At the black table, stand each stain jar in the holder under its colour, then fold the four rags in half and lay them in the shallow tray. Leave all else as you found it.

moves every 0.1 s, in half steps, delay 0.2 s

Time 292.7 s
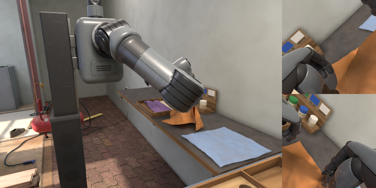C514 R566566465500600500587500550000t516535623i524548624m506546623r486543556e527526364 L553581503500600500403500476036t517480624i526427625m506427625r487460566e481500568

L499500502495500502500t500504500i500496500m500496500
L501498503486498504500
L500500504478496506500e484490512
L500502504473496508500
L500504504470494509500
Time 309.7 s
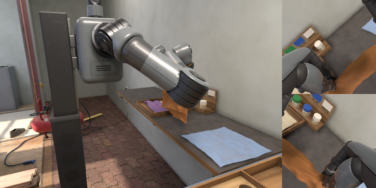C514 R560554469481598493588520544000t516535622i524548624m506547623r486543556e533526374 L541555510482598493406481472000t517461625i524448625m506450625r486457556e471480575

R483484557501500498500 L482484558
R480494557 L482494558501500498500
R480498557501498498500 L481500560
R480500557 L479500559
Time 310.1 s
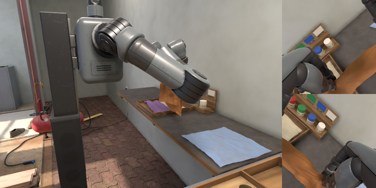C514 R556549482483598493588519544000t516535622i524548624m506547623r486543556e539527386 L538551522484598493406482472000t517461625i524448625m506450625r486457556e459475579

R480502557 L479500559502500501500
R480502557 L479502559
R480500557e508494557 L479502559
R480502557e506492556 L479500559
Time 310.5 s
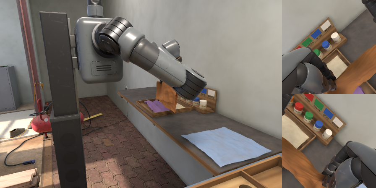C514 R552549495483598493588518544000t516535622i524548624m506547623r486543556e541528399 L533551535484598494406483472000t517461625i524448625m506450625r486457556e446473581

R480502557e503494557 L481502560
R480502557 L481502560
R480502557 L479502559
R480502557 L479502559
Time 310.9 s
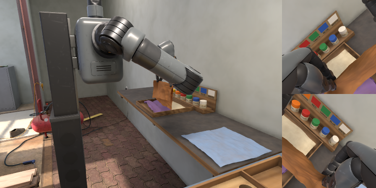C514 R547549507483598493588518544000t516535622i524548624m506547623r486543556e543527412 L529551548484598494406483472000t517461625i524448625m506450625r486457556e435471580

R480504557 L481504560
R482504558499500502500 L483504561501500503500
R483506559 L483506561500500504500
R485508556500500504500e495476547 L484508558
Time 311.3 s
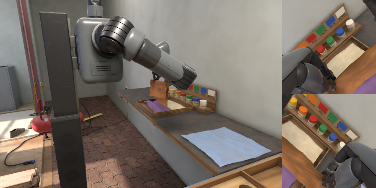C514 R543550520483598493588519544000t516535622i524548624m506547623r486543556e541525424 L525552561483598493406482472000t517461625i524448625m506450625r486457556e427469578

R489508542e503470531 L488506543499500502500
R494504524e506476519 L493502526
R500502509 L496500511
hold
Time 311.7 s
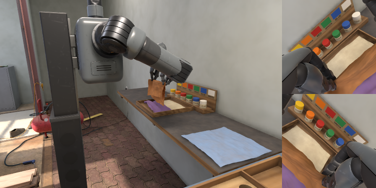C514 R540552532480598492587521544000t516535622i524548624m506547623r486543556e540521435 L522554572481598492406480472000t517461625i524448625m506450625r486457556e424468577

hold
L500500500
R504504500499500502500e504492500 L504506500499500502500
R508508502e508486498 L509510500498500504500
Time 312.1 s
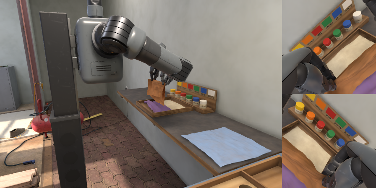C514 R540552532480598492587521544000t516535622i524548624m506547623r486543556e540519436 L521554572481598493406480472000t517461625i524448625m506450625r486457556e423468577

R517514502499502502500e510482499 L516516500500500504500
R522518505498502504500e507486499 L522520498500500504500
R521518507500500504500 L521522503498500504500
R520518509 L521522507498500504500e533506507
